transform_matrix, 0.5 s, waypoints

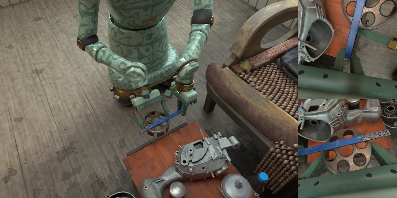R 574 -223 126, 71 -1 -71, 0 -100 1, 107. L 594 -109 142, 20 -12 -97, -98 -1 -20, 14. Camera 1001 -471 907, -55 29 -79, 49 87 -3
right matrix: 0.708 -0.002 0.706 0.574 0.003 -1.000 -0.006 -0.223 0.706 0.006 -0.708 0.126; gripper: 0.107
left matrix: -0.016 -0.980 0.199 0.594 -0.992 -0.009 -0.122 -0.109 0.122 -0.199 -0.972 0.142; gripper: 0.014

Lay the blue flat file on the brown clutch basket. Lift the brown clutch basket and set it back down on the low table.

right matrix: 0.701 -0.001 0.713 0.573 0.007 -1.000 -0.008 -0.223 0.713 0.011 -0.701 0.126; gripper: 0.097
left matrix: -0.017 -0.980 0.199 0.593 -0.991 -0.010 -0.134 -0.111 0.133 -0.199 -0.971 0.140; gripper: 0.000
